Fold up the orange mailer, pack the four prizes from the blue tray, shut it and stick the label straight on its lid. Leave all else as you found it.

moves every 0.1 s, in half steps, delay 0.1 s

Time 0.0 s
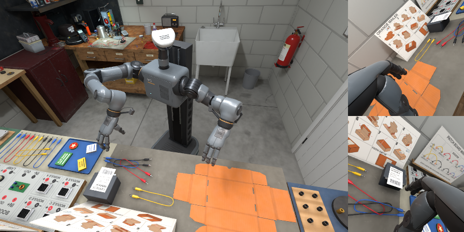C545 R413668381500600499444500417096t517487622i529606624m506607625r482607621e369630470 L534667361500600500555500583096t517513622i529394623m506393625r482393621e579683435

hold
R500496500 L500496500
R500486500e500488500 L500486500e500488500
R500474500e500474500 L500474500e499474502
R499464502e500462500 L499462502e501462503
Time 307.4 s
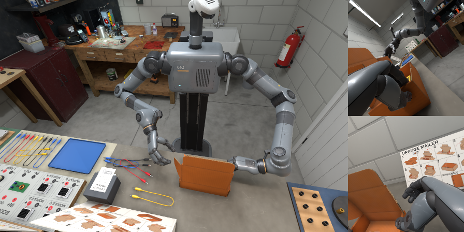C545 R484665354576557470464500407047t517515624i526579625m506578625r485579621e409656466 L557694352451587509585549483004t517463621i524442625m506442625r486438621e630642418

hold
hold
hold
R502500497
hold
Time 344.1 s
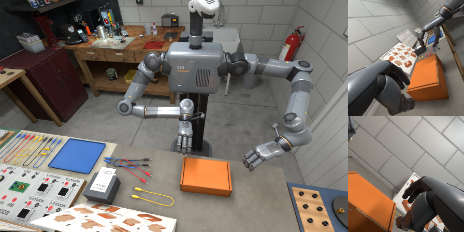C545 R502672366490581442492442419043t517517624i526577625m506577625r485578621e422656430 L574670346465593487587538532031t517477623i526429625m506430624r485429621e645614436

R417504499485500505500i500500501e429450548
R417504499486500503500t500504500i500498500m500498500e435444550
R415506498486500503500t500501500r500499500e440438550
R407510500488500504500e443430556
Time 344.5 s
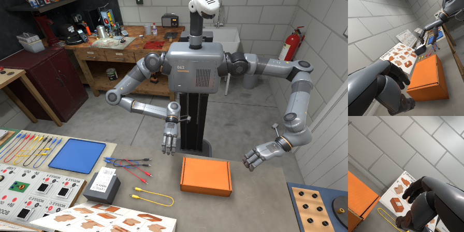C545 R484673366488574434495433426041t517519624i526576625m506576625r485577621e407645440 L574670346465593487587538532031t517477623i526429625m506430624r485429621e645614436

R398516502488500504500t500501500r500499500e448424560
R395518504488500504500t500499500r500499500e456422558
R395518504491500504500t500501500m500499500r500499500e466422552
R393518503491500504500i500499500r500499500
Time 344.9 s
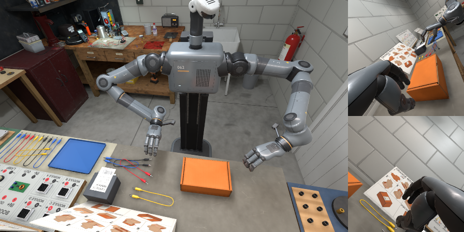C545 R462676366486568428497427432040t517519624i526575625m506575625r485575621e395629452 L575670346465593487587538532031t517477623i526429625m506430624r485429621e645614436

R394516501489500503500t500501500i500500501r500499500
R395518504489500503500t500504500i500498500m500499500
R395518504491500504500t500501500i500499500r500499500
R393518503491500504500m500499500 L500500500
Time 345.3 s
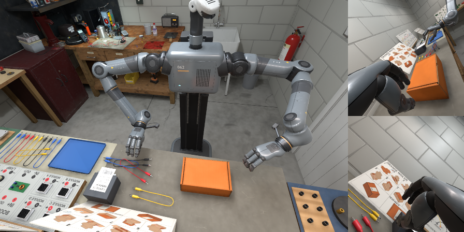C545 R438679367484561423500422438037t517521624i526574625m506574625r485574621e392615461 L575670346465593487587538532031t517477623i526429625m506430624r485429621e645613436

R394516501491500504500t500501500i500499500r500499500
R395516504488500504500t500499500m500499500r500499500
R402516504489500503500t499500500
R440512503495500501500t500499500
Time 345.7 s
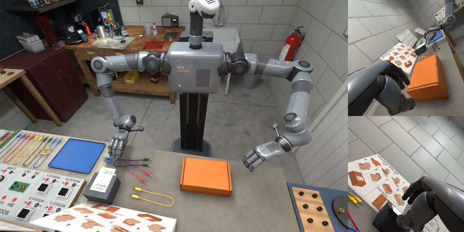C545 R415682367483554418502417445035t517521624i526573625m506573625r485573621e391609465 L575670346465593487587538532031t517477623i526429625m506430624r485429621e645614436

R479504499499500502500
hold
R503498499
Rt500501500
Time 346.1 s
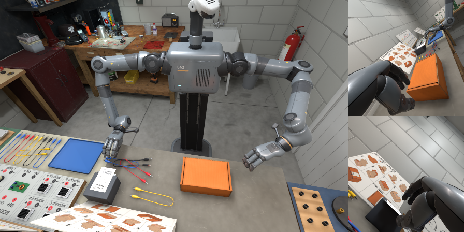C545 R410683367483553417503416446036t517520624i526573625m506573625r485573621e391609466 L575670346465593487587538532031t517477623i526429625m506430624r485429621e645614436

hold
R493512484t500502500i500498500m500499500r500499500e500512484
R486532454t500506499i500496499m500498499
R483534439500498500500t500501500i500499500m500499500
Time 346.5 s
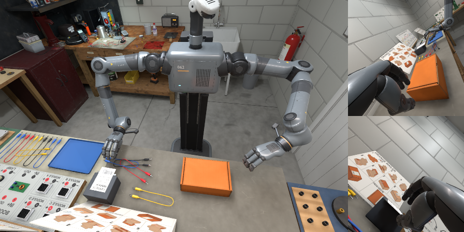C545 R410684366483553417503416446035t517521624i526572625m506573625r485573621e391610464 L575670346465593487587538532031t517477623i526429625m506430624r485429621e645614436

R486518450
R490504462
R495498466
R497498475
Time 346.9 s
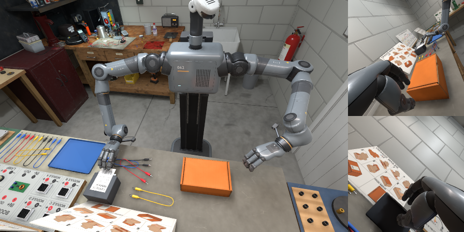C545 R407689354484553417504416446032t517523624i526571625m506572625r485572621e392617459 L575670346465593487587537532031t517477623i526429625m506430624r485429621e645614436

hold
hold
R500500500t500502500i500497500m500497500r500497500
Rt500505500i500495500m500495500r500495500
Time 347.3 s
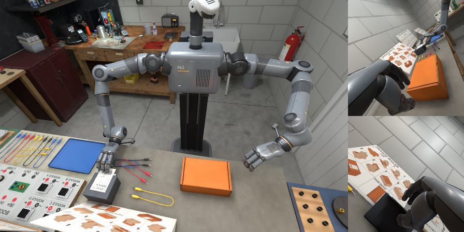C545 R406689351484553417504416446032t517522624i526571625m506572625r485572621e392618457 L575670346465593487587538532031t517477623i526429625m506430624r485429621e645614436

Ri500495500m500495500r500495500
Rt500504500i499495500m500495500r500495500
Rt500504500i499495500m500495500r500495500
Rt500504500i499495500m500495500r500495500
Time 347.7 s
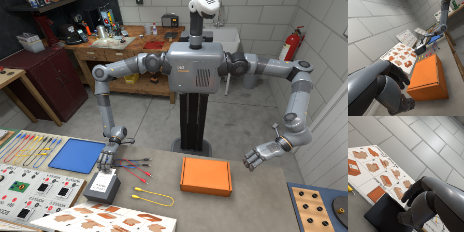C545 R406689352483553417504416446021t517527624i525565625m506565625r486566621e392618457 L575670346465593487587538532031t517477623i526429625m506430624r485429621e645614436

Rt500504500i499494500m500495500r500495500
Rt500504500i499494500m500495500r500495500
Rt500504500i499494500m500495500r500495500
Rt500505500i499494500m500495500r500495500
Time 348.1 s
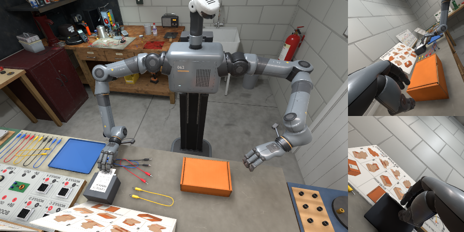C545 R406689352484553417504416446010t517532624i524558625m506559625r486560621e392618457 L575670346465593487587538532031t517477623i526429625m506430624r485429621e645614436

Rt500505500i499494500m500495500r500495500
Rt500505500i500499499m500494500r500494500
Rt500504500
Rt501507498i499492498m500499499r501493500
